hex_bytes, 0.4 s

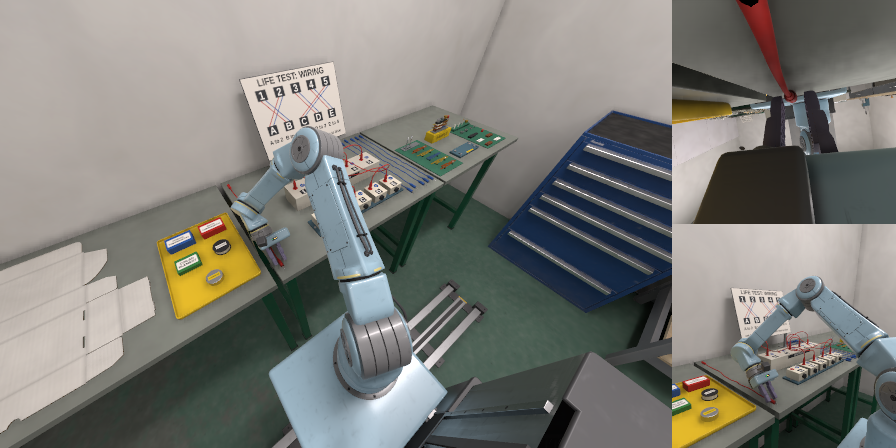R -196 630 405, 42 71 -56, 80 -1 60, 21. Base. Camera 1497, 0 74 67, 100 0 0

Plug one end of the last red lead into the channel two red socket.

815809839800800800FFF800800800
